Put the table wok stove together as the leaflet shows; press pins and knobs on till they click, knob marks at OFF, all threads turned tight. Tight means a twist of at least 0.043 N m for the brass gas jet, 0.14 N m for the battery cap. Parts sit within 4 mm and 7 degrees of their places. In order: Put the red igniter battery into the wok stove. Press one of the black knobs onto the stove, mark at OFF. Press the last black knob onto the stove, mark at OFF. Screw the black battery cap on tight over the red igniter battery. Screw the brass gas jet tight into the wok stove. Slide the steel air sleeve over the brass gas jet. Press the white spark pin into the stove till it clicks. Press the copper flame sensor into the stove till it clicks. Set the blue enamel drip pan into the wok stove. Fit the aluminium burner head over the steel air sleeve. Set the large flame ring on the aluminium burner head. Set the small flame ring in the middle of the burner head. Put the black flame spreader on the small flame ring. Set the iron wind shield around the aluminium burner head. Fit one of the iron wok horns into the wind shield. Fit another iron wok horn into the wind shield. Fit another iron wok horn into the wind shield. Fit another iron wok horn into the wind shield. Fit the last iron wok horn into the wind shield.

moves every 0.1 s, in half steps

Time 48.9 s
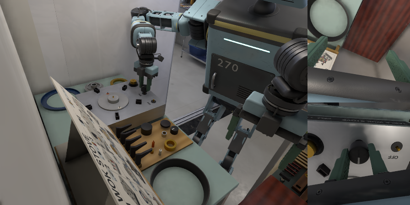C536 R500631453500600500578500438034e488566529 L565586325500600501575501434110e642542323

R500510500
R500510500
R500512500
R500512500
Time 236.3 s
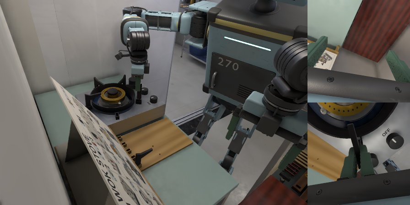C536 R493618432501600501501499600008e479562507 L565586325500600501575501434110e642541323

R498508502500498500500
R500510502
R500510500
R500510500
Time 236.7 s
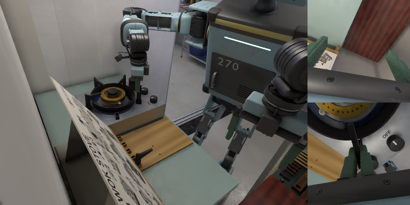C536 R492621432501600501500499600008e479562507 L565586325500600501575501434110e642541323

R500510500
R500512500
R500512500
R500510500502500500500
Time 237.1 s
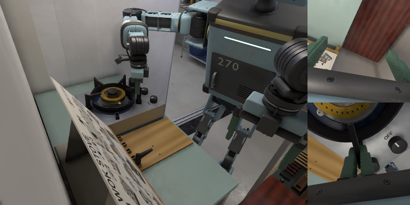C536 R492623432501600501500499600008e479563507 L565586325500600501575501434110e642541323

R500510500
R500510500
R500510502
R500508502
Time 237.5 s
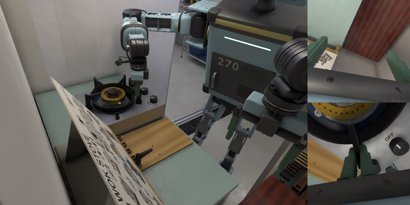C536 R492625432501600501500499600008e479564507 L565586325500600501575501434110e642541323

hold
R500500500
hold
hold
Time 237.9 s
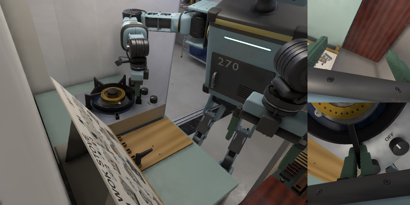C536 R492625432501600502500498600008e479564507 L565586325500600501575501434110e642541323

hold
hold
hold
R500500502500500500512
hold
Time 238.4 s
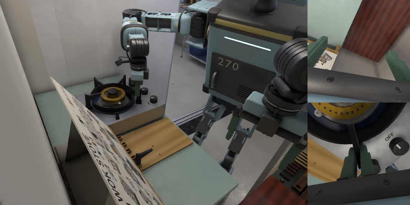C536 R492625432501600501500499600008e479564507 L565586325500600501575501434110e642541323

hold
hold
R500486498
R500460498
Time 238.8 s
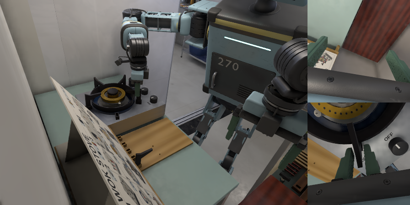C536 R492625432501600502500498600020e479564507 L565586325500600501575501434110e642541323

R502444488500504500500
R504444466500510500500
R507464442500530500500
R508492424500562500500
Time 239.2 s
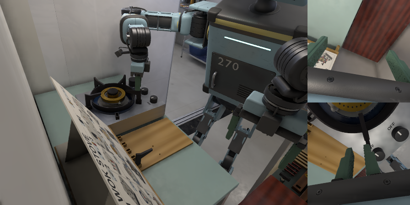C536 R493613425501600501512499599020e478561500 L565586325500600501575501434110e642541323

R509510420498582500500e492504421
R508516422498586500500e496504426
R508516426498586500500e501508427
R508518426498588500500e505510430
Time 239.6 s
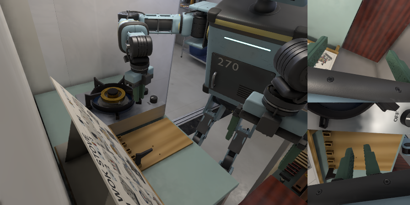C536 R495616408501600500568499573020e477563483 L565586325500600501575501434110e642541323

R508516426498588500500e507508430
R508520426500588500500e511512431
R508516426498588502500e515512432
R508516426498588502500e517510432
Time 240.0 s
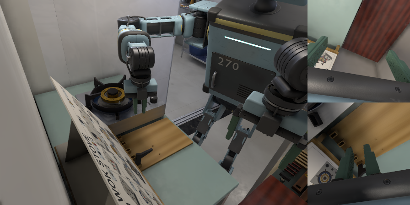C536 R497620391500600499599500514020e479565467 L565586325500600501575501434110e642541323

R507520428498586500500e521514433
R508516426498586500500e525512431
R508514426498588502500e529508430
R508522426500588502500e534512429
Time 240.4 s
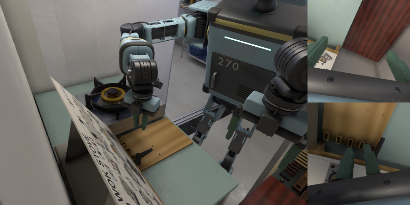C536 R499624375499600499587500450020e485567451 L565586325500600501575501434110e642541323

R508520426500574502500
R507524428498552502500
R504526444498530502500
R503532474498512500500
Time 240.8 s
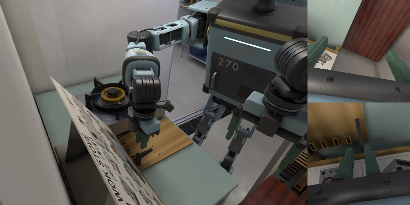C536 R500629360498600500559501419020e494570437 L565586325500600501575501434110e642541323

R501528496
R498514502
hold
hold
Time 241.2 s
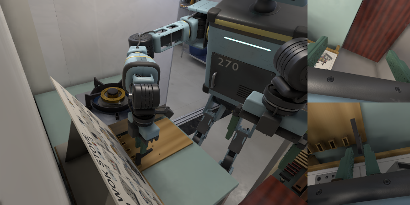C536 R500633359498600499558500418020e494572437 L565586325500600501575501434110e642541323

hold
R500508500
R500518500500500502500
R500534500
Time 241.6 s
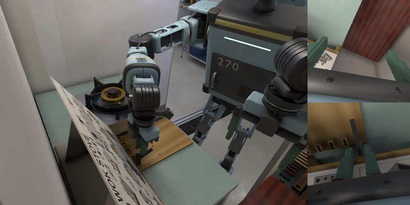C536 R500635359498600499558500418020e495573437 L565586325500600501575501434110e642541323

R498544500
R498544500
R500532500
R500518500
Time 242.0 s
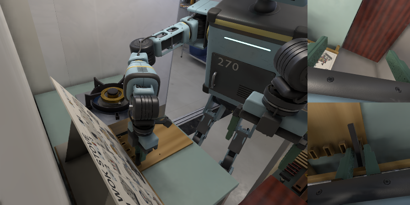C536 R500643359497600499558501418020e496578436 L565586325500600501575501434110e642541323

hold
hold
R500500500500500500480
hold
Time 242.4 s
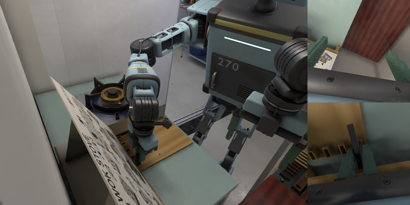C536 R500644359497600499558500418014e496578436 L565586325500600501575501434110e642541323

hold
hold
R500496500
R500476500e496480499
R497450504
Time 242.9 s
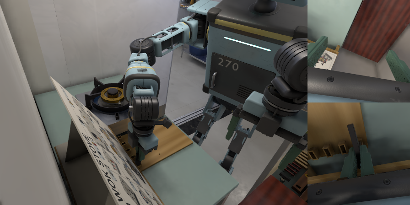C536 R500642359497600499558501418008e496576436 L565586325500600501575501434110e642541323

R485440524500490500500
R472444552502474498500
R455448575502446498500
R448454592502422498500
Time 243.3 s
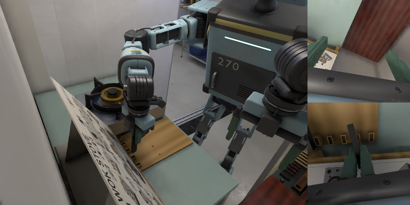C536 R494630369498600499574501433008e488570447 L565586325500600501575501434110e642541323

R445458600503412496500
R442458601503410496500e461470599
R442458601504408499500
R445458598504412499500
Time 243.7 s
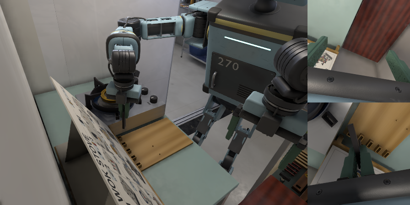C536 R483622388500600499599500485008e479565468 L565586325500600501575501434110e642541323

R451468586502434498500
R458480570502458500500
R476504540502480500500
R492522511
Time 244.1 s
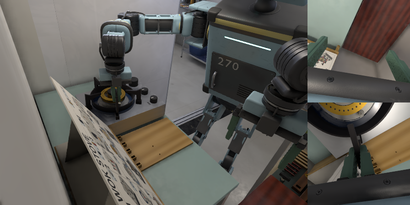C536 R473617406501600500596499529008e477563482 L565586325500600501575501434110e642541323

R500522500
hold
hold
hold
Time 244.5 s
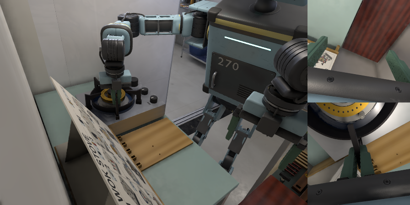C536 R473619406501600501596499529008e477564482 L565586325500600501575501434110e642541323

hold
R498502500500498502500
R496504499
R498508502
